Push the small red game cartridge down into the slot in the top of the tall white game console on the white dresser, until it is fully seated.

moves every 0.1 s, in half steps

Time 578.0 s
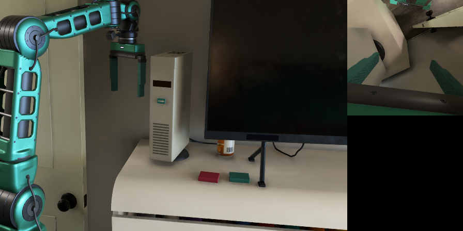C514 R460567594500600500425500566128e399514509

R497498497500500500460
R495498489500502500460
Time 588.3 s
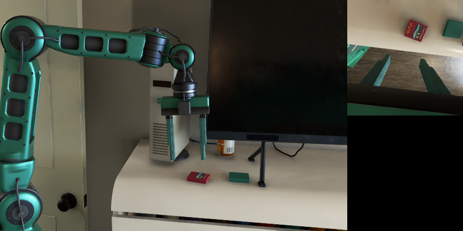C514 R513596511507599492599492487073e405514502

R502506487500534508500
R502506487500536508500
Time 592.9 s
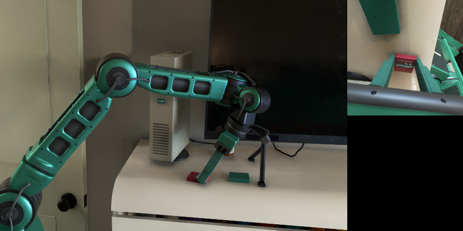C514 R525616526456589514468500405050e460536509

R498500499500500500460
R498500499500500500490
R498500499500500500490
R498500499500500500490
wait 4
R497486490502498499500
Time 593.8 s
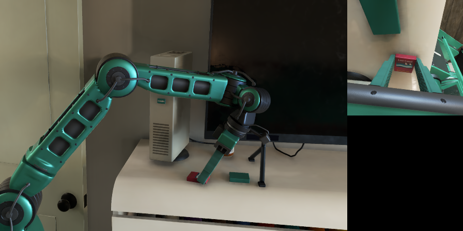C514 R525616526456589514468499405050e460536510

R497470482503496497500
R494450471502492491500
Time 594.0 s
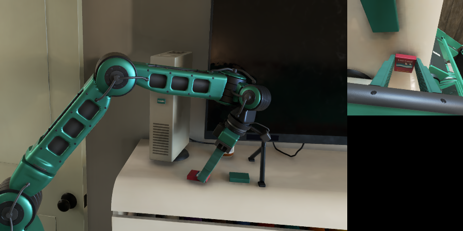C514 R525613524456589515470501405050e459535509

R488436464501486487500
R477438471497478484500
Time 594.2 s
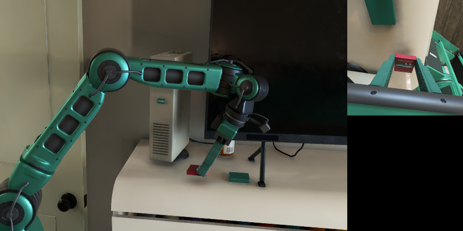C514 R524606520460591513475502403050e454532509

R468450482494474481500
R466456489493470477500
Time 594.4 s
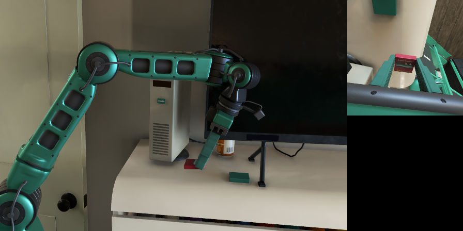C514 R521601518465594507485502401050e446527509

R465454494493470477500
R468452499496470478500
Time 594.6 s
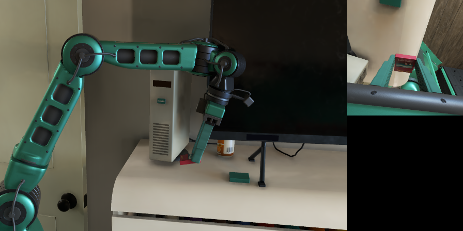C514 R518596518473596501496500400050e436522510

R471448502497470476500
R474446503497470476500
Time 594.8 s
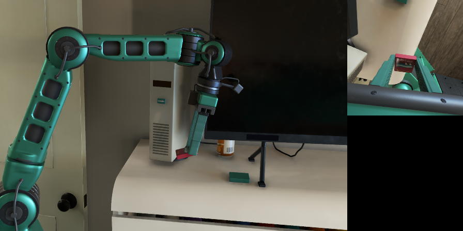C514 R514590518482598498508499400050e426519509

R475444507500470477500
R476440511502470477500
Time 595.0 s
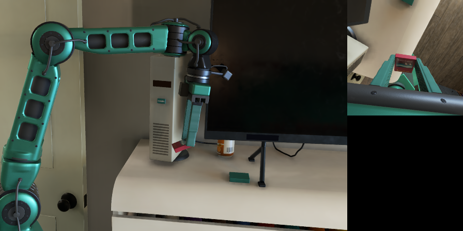C514 R512585519491600496520498402050e417516508

R477438513504472476500
R480436516505472476500
